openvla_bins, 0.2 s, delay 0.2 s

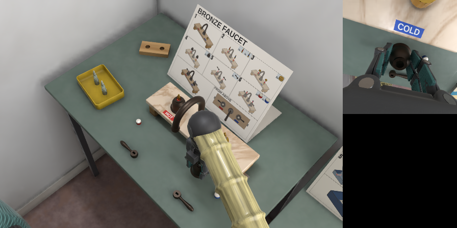R 89 162 1166, 1 56 83, 68 60 -42, 43. Camera 1129, -1 -57 -82

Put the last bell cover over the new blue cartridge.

140 101 109 128 128 128 77
